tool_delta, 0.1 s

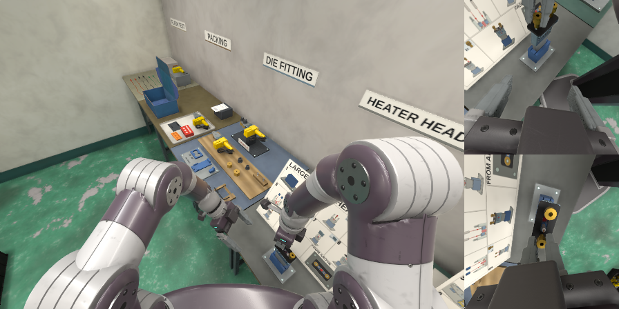R 164 639 261, -1 100 1, -52 0 -86, 16. L 36 660 292, 63 72 -30, -43 0 -90, 94. Base. Camera 811, 0 69 73, 100 0 0

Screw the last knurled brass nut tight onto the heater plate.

R500500501500500554484 L500500500 B500500500
